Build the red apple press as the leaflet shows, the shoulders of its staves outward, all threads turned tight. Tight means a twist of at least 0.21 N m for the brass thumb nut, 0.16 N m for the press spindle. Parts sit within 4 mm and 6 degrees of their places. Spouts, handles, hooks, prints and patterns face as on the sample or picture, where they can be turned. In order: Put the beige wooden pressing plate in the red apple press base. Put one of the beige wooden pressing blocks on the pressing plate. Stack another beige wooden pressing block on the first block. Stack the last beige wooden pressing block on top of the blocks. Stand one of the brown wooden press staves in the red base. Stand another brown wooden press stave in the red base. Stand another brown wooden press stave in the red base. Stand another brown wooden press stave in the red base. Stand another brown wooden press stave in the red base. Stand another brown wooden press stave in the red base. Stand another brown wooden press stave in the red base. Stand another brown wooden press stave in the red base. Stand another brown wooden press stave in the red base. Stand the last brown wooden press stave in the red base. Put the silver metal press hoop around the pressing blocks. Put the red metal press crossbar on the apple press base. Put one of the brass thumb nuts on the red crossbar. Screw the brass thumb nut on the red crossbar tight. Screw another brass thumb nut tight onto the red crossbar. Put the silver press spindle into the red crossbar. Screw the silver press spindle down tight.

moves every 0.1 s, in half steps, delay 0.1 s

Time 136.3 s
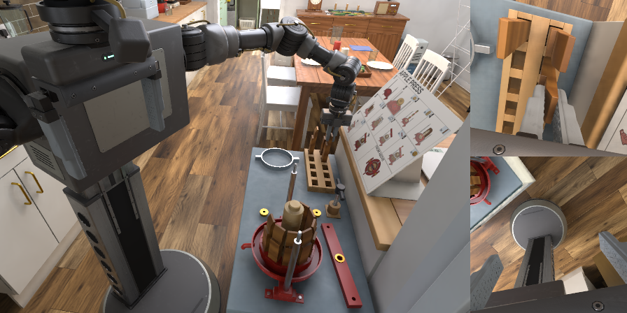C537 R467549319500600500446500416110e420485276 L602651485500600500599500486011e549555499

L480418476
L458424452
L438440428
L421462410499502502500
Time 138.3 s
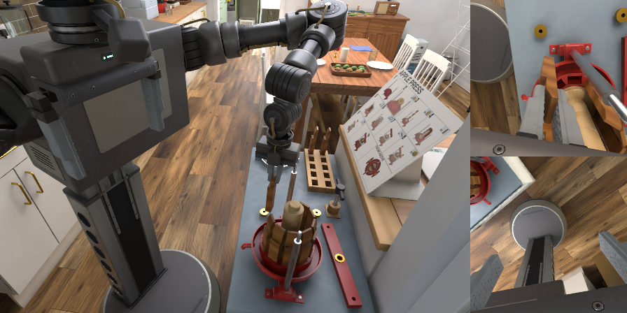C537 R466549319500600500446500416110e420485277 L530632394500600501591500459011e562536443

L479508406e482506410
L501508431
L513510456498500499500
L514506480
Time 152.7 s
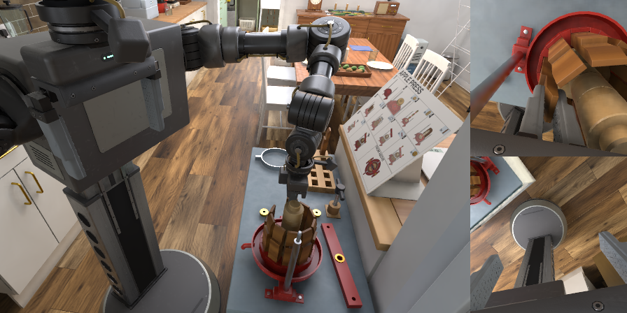C537 R467549319500600500446500416110e420485276 L543642383500600501486501401011e562544433

L500512500
L500508500
hold
L500500500
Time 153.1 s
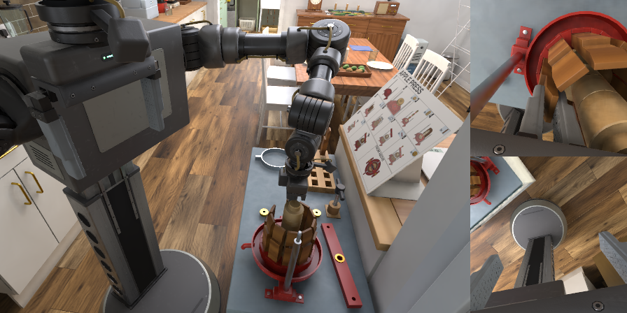C537 R466549319500600500446500416110e420485276 L543644383500600501486501401011e562546432

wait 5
L500500500500500500511
hold
hold
hold
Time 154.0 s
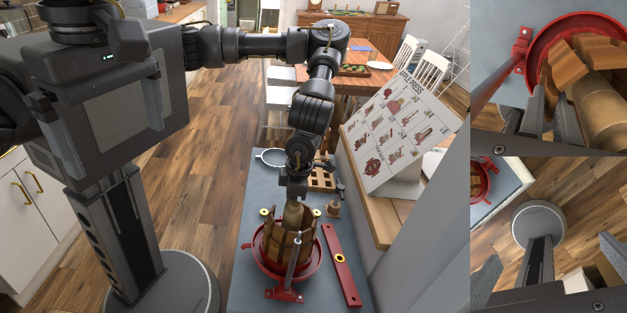C537 R466549319500600500446500416110e420485276 L543644383500600502486501401015e562546432

hold
hold
hold
hold
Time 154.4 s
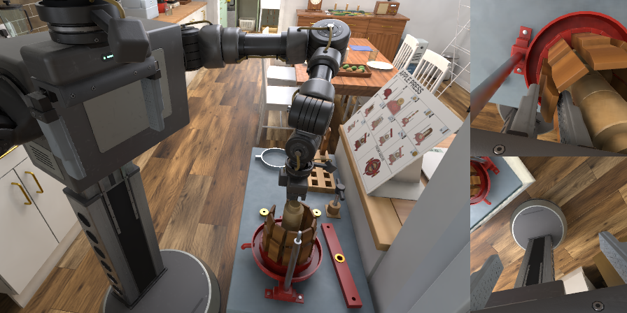C537 R466549319500600500446500416110e420485276 L543644383500600501486501401022e562546432

L498478499
L500454500497500501500
L510434507
L524434519
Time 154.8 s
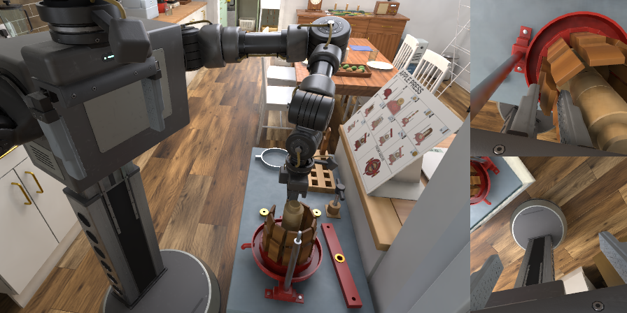C537 R467549319500600500446500416110e420485276 L543640383500600501486501401022e562543433

L549444538
L572460561
L589474582500492500500e500482599
L592486596500484500500e496488606
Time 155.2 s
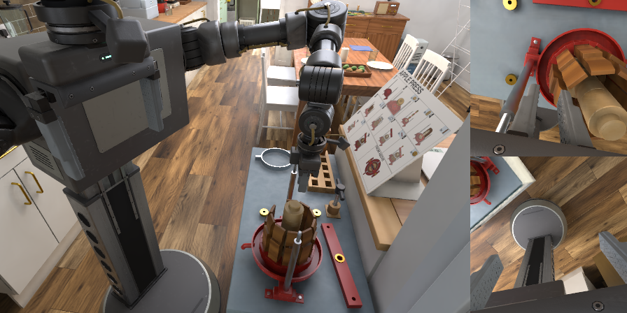C537 R466549319500600500446500416110e420485276 L552629390500600500486500401022e562536445

L584496608500468500500
L575500614500454500500
L564504619501442498500
L556508623501436498500
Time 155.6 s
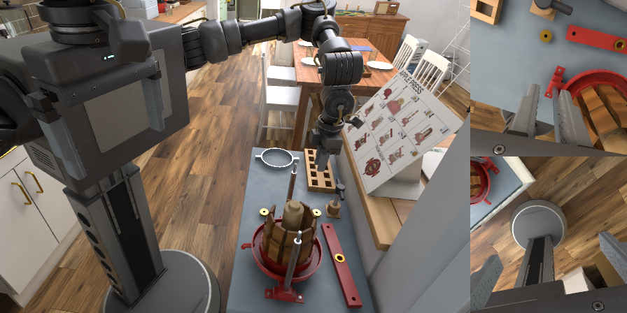C537 R467549319500600500446500416110e420485276 L568627411499600500505500400022e560536467

L550512626501430498500
L547514626500424500500e466518596
L544516627500422500500
L542516626502424501500
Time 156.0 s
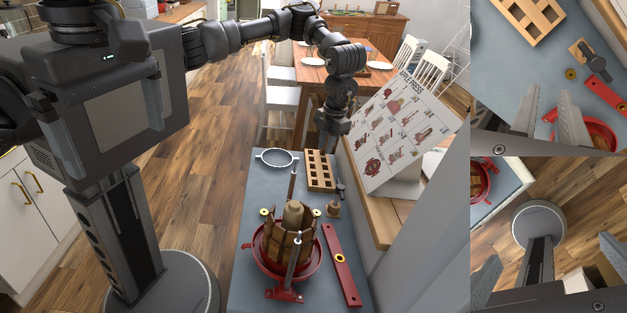C537 R467549319500600500446500416110e420485276 L579629436500600500551500414022e554540488

L544518627502426501500
L546518624500430500500
L549520623501434498500
L552520623501442498500e481512528
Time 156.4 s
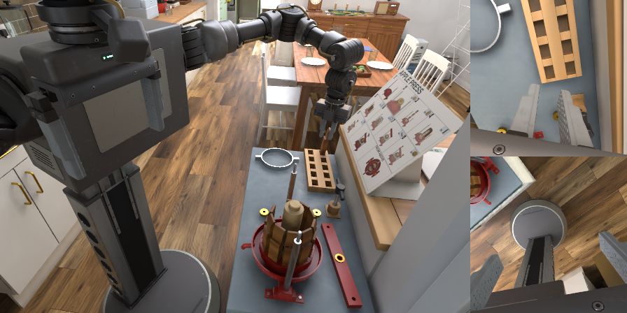C537 R466549319500600500446500416110e420485276 L587633461499600499587500450022e547545502

L555522618503454499500
L559522613501466498500
L555524600501480498500
L547526580
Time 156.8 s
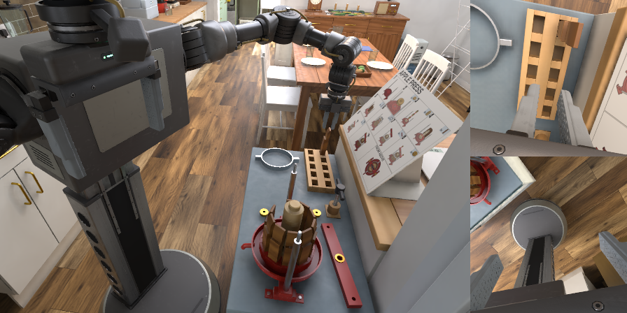C537 R466549319500600500446500416110e420485276 L598637485499600500598501483022e544548505

L533532551
L517534524
L507522507
hold
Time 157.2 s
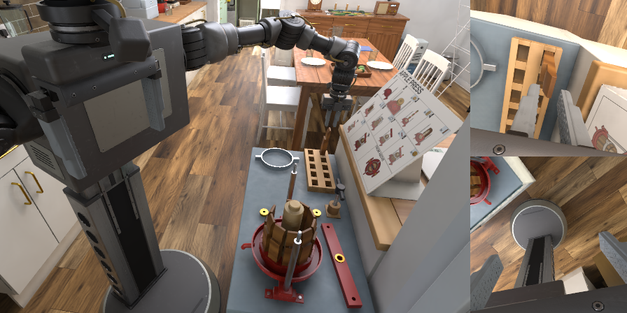C537 R467549319500600500446500416110e420485276 L604643497500600500599500486022e547551502

L501500498
hold
hold
hold
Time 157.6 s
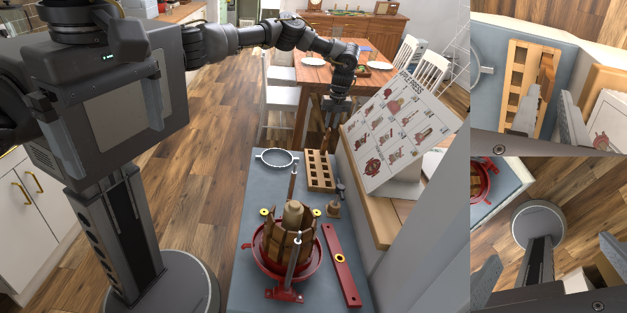C537 R466549319500600500446500416110e420485276 L604644498500600500599500486022e547552502

hold
hold
L499498497
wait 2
L500500500
hold
L500506500
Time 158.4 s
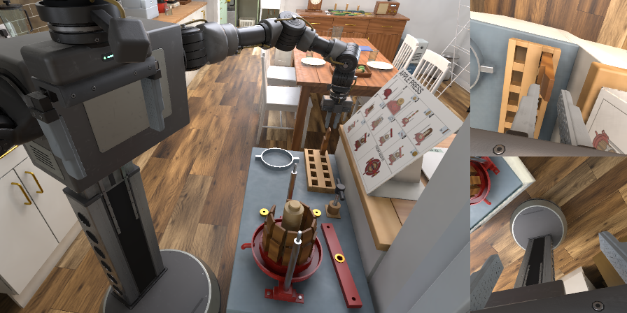C537 R467549319500600500446500416110e420485276 L605644497500600500599500486022e548552501

L497516501
L497528501
L497536501
L498536499
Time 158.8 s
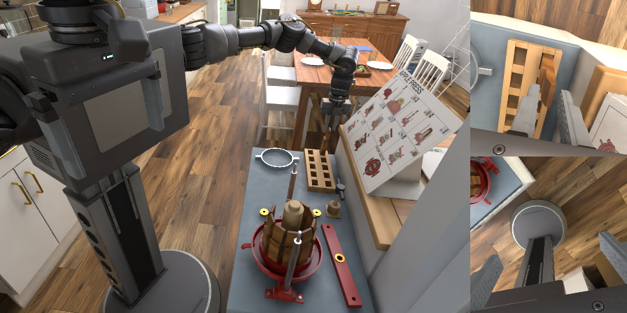C537 R466549319500600500446500416110e420485276 L604648497500600500599500486022e548553501

L498530499
L500518500e504516498
L500508500e500512500
hold
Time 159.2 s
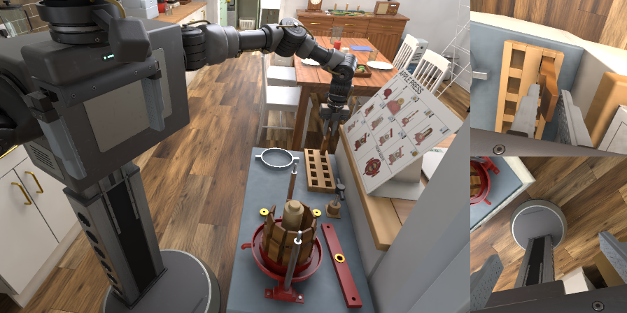C537 R467549319500600500446500416110e420485276 L604653497500600500599500486022e548556500

hold
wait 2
L500500500500500500478
hold
hold
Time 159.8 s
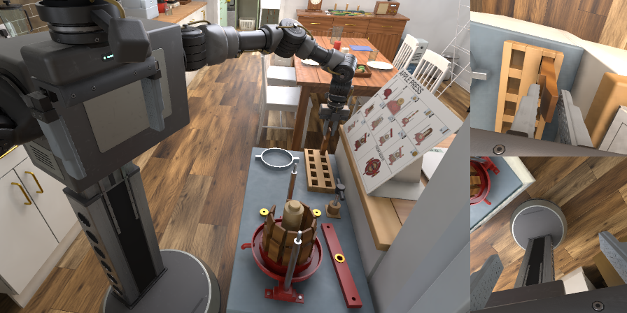C537 R467549319500600500446500416110e420485276 L604654497500600500599500486021e548557500

hold
hold
hold
L498478499
L498454499
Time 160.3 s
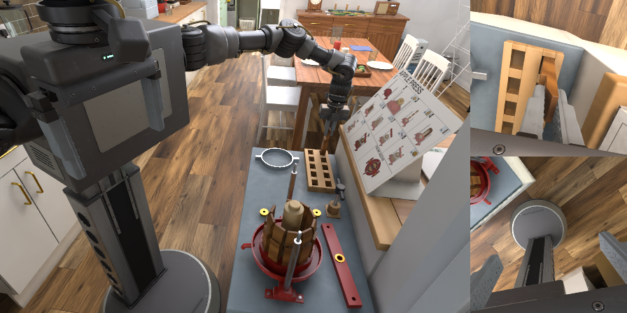C537 R467549319500600500446500416110e420485276 L604654497500600500599500486011e548557500

L491430492500502500500
L481422478500510500500
L461428451500528500500
L440446428502548501500
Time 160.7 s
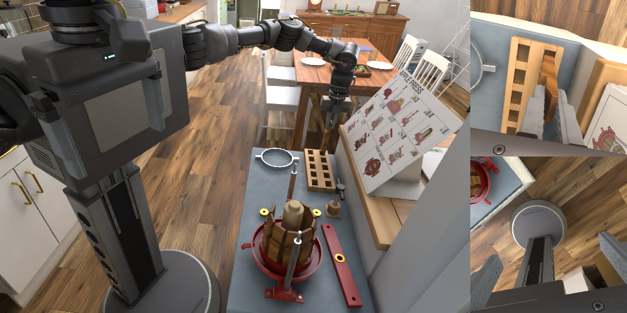C537 R467549319500600500446500416110e420485276 L603642495500600500599500483011e546552504

L425466408502568501500
L420480394499582502500
L420492390499584502500
L421498388499580502500e511486483
